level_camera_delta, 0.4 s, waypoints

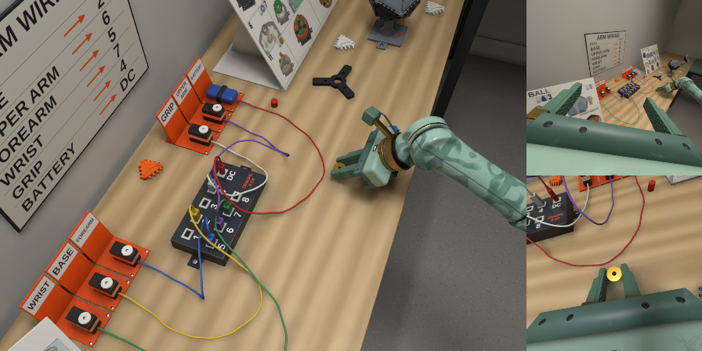R 127 806 587, -65 71 29, 41 0 91, 25. L -82 422 -36, -32 24 92, 94 18 29, 110. Base. Camera 826, -3 82 58, 100 4 0

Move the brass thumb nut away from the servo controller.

R501501500500500500475 L500500500 B500500500
